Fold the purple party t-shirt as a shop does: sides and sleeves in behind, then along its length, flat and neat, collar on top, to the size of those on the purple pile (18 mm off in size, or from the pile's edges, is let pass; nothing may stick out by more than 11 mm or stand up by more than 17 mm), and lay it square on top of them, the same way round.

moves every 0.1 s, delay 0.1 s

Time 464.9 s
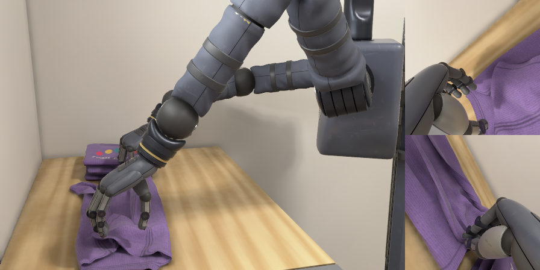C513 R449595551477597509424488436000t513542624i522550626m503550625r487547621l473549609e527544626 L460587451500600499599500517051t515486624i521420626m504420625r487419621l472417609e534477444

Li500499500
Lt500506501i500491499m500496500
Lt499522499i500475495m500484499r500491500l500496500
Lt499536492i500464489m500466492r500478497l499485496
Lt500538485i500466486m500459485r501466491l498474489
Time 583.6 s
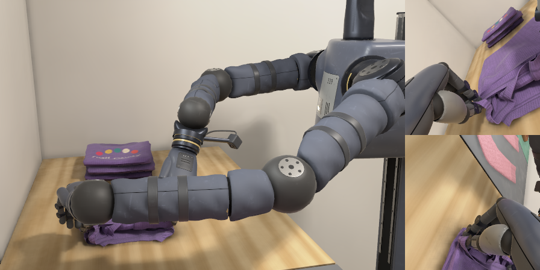C513 R481595478463592511507514401000t513541626i522553626m501550627r487547622l472549610e505540575 L438595468472584546528553420000t514460625i521448626m504450627r487453622l472451610e532563434

R502501498503500505500e502503495 L501502497510500502500
R501501499502500503500 L501502499507500501500
R501501499501501502500 L501502499505500501500
hold
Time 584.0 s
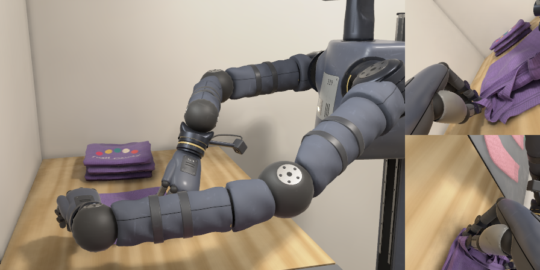C513 R481596477458589514506518402000t513541626i522553626m501550627r487547622l472549610e506540573 L438595467470576557526564428000t514460625i521448626m504450627r487453622l472451610e531566437

L500500500
hold
hold
hold
hold
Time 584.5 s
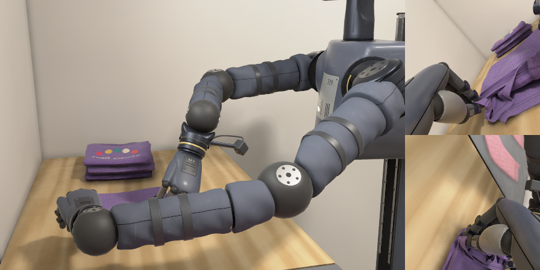C513 R481596477457589514505518402000t513541626i522553626m501550627r487547622l472549610e506540572 L438595467469575558526565429000t514460625i521448626m504450627r487453622l472451610e531566437

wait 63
R500500497499499500500 L501499497t503482493m501507496
R501498494497499499500t504527489i498487495m503494495r500506501l499505500 L502498493499500500500t502490496i500504498m500501498r500494501l499495500
R502494490493500498500t502501498i499503499m502508498r500513501l498514501 L502495489496500499500t501505499i501492500m500486501r500488501l498485501
R502489489490500497500t502487499i499513500m501514499r499520500l499520500 L503490489492500498500t501515499i500485500m500484499r499480500l500479500
R500484491490500495500t502483499i499516498m501516499r501514499l501517500 L504483492487500497500t501518500i500484500m501487499r501486499
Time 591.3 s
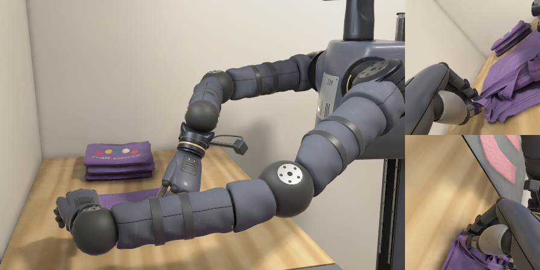C513 R481595475458590511506515401000t513541626i522554627m502552627r487551622l472552610e506541572 L438595465470576557526564428000t514460625i521447626m503449627r487450622l472448610e531565436

R498481495491501494500t501481499i500515499m501513500r501508499 L505479496484500497500t500512500i500489499m500491498
R496481498493501494500t500491499i500506499m501506499r501505500l501504499 L504479500484500496500i500496499r500495500l501497499
R494483501495500494500t500498500i500501500 L503482505484500495500t500501500m500497500
R493486504497500493500e498494505 L501485508484500494500l500499500
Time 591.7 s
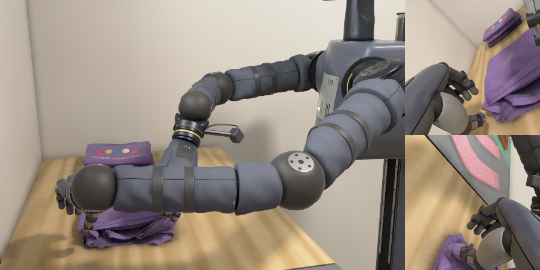C513 R481587471466594498506500400033t515522624i521571625m504570625r488568622l472572610e506542575 L440587461474589539529545416030t515476624i521430625m504431625r488432622l472429609e534559430

R493488506498500493500e498491504 L501487510484500494500r500499500e494479498
R494491505499500493500e499492503 L501489510486499495500
R496494504500500494500e500494501 L501493508488499497500
R498497502501500496500e500495498 L501497505491500498500
